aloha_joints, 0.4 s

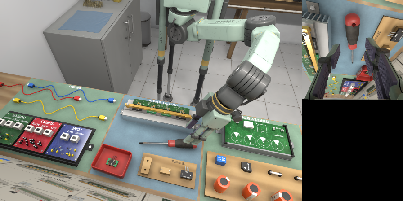R joints -71 110 85 81 52 86 -121, 751 179 92, 12 -36 -93, 95 32 0, 46. Torso joints 537. Camera 1102 182 622, -61 -24 -75, -36 93 -1
[-1.242, 1.920, 1.489, 1.414, 0.903, 1.505, -2.112, 0.38, 0.537]

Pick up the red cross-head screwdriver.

[-1.251, 1.889, 1.515, 1.454, 0.929, 1.461, -2.112, 0.38, 0.537]
